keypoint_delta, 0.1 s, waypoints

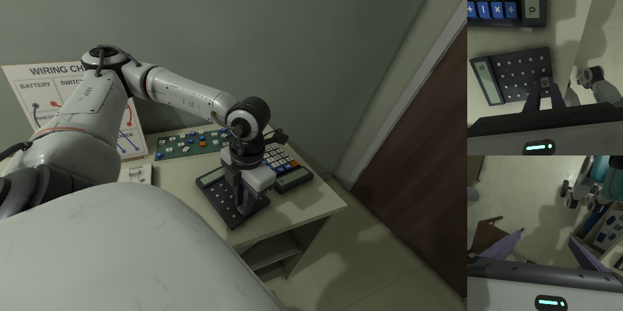R 444 111 -241, 0 100 0, -66 0 75, 128. L 26 397 262, 0 100 0, 60 0 -80, 20. Base. Head 49 40. Camera 436, 0 64 77, 100 0 0

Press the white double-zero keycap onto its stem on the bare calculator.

R500500500 L500515500489499516513499484 B500500500 E499500
